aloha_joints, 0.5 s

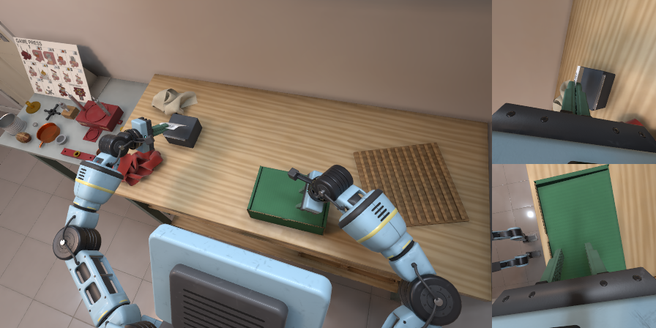R joints 136 27 -89 82 -69 78 -36, 582 -60 150, 6 38 -92, 100 2 7, 40. L joints 129 62 -85 67 -74 47 -100, 724 480 185, 79 -28 -55, -57 1 -82, 0. Torso joints 332. Base. Camera 250 -121 1034, 41 27 -87, 29 -94 -15
[2.251, 1.084, -1.481, 1.163, -1.296, 0.818, -1.741, 0.00, 2.375, 0.469, -1.553, 1.438, -1.206, 1.362, -0.623, 0.36, 0.332, 0.000, 0.000, 0.000]

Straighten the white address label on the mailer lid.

[2.325, 1.110, -1.542, 1.592, -1.668, 0.793, -1.165, 0.00, 2.369, 0.410, -1.510, 1.114, -1.125, 1.512, -0.838, 0.26, 0.332, 0.000, 0.000, 0.000]
